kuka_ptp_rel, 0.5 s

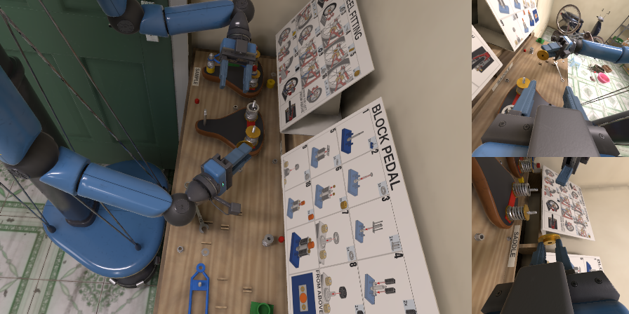R joints 10 -7 84 97 -60 157, 515 -98 165, 66 76 -1, -10 10 99, 22. L joints 11 8 90 68 -105 -77, 478 93 207, -2 -92 -40, -99 -5 16, 56. Torso joints 815. Base. Camera 432 -544 865, 7 52 -85, 99 3 11

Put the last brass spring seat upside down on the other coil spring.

R: PTP_REL {A1 -18.70, A2 -3.58, A3 1.34, A4 23.12, A5 12.06, A6 -2.51}
R: GRIP(14.3)
L: PTP_REL {A1 -2.72, A2 -0.54, A3 -3.48, A4 6.77, A5 4.90, A6 -10.05}
